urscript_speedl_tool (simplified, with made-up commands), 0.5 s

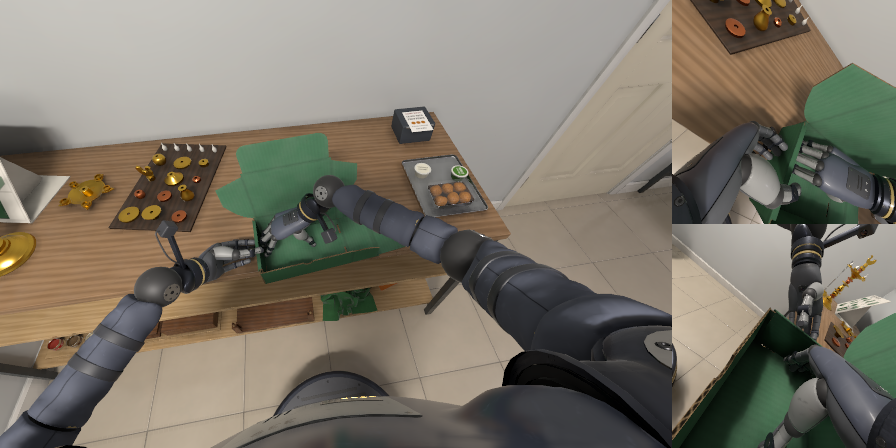R -131 647 373, -9 100 -1, -97 -9 -22, 96, tips 14 -22 118, 21 104 125, 3 99 127, -12 107 122, -28 104 103. L -202 586 340, 87 31 38, 49 -62 -62, 50, tips 15 -15 125, 21 -81 125, 4 -79 125, -12 -80 122, -28 -82 109. Base. Head -10 55. Camera 1461, 0 82 57, 100 0 0

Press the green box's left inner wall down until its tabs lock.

right: speedl(in_tool([0.000, 0.000, 0.000, 0.00, 0.00, 0.00]), a=5)
right: rq_move(0)
right: set_thumb([0.000, 0.025, 0.008])
right: set_index([-0.001, -0.004, 0.001])
right: set_middle([0.002, 0.014, -0.008])
right: set_ring([0.000, 0.000, 0.000])
right: set_little([0.000, 0.000, 0.000])
left: speedl(in_tool([0.000, 0.000, 0.000, 0.00, 0.00, 0.00]), a=5)
left: rq_move(131)
left: set_thumb([0.000, 0.000, 0.000])
left: set_index([0.002, 0.003, -0.001])
left: set_middle([0.000, 0.000, 0.000])
left: set_ring([0.000, 0.000, 0.000])
left: set_little([0.000, 0.000, 0.000])
set_base([0.000, 0.000, 0.000])
set_head([0.00, 0.00])
